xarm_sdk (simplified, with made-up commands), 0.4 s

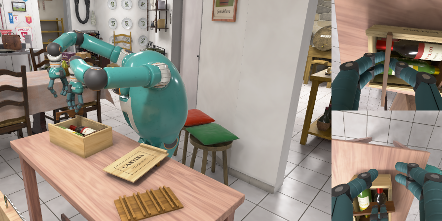R 459 -123 1038, -1 -1 -100, -86 -51 1, 28, tips 0 -23 146, 12 22 146, -12 22 147. L 404 28 989, 11 1 -99, -49 87 -5, 3, tips 0 11 145, 12 -9 147, -12 -10 147. Base. Camera 576 1388 1441, -43 -84 -33, -90 44 3
right.set_servo_cartesian([459.2, -123.2, 1038.1, 179.2, -0.4, -59.6])
right.set_gripper_position(191)
right.move_thumb(0.0, -23.3, 145.7)
right.move_index(11.5, 22.2, 146.1)
right.move_middle(-11.5, 22.0, 146.8)
left.set_servo_cartesian([404.2, 27.7, 989.2, -177.4, 5.5, -150.2])
left.set_gripper_position(21)
left.move_thumb(0.0, 10.7, 145.0)
left.move_index(11.5, -9.0, 146.6)
left.move_middle(-11.5, -10.0, 146.6)
base.move(0.0, 0.0, 0.0)

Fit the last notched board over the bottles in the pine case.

right.set_servo_cartesian([458.9, -123.1, 1038.3, 179.2, -0.3, -59.6])
right.set_gripper_position(192)
right.move_thumb(0.0, -23.3, 145.8)
right.move_index(11.5, 22.4, 146.1)
right.move_middle(-11.5, 21.6, 147.1)
left.set_servo_cartesian([415.4, 33.8, 978.6, -177.3, 6.3, -150.2])
left.set_gripper_position(0)
left.move_thumb(0.0, 0.3, 140.5)
left.move_index(11.5, -1.3, 143.6)
left.move_middle(-11.5, -1.0, 142.6)
base.move(-0.1, -0.1, 0.0)
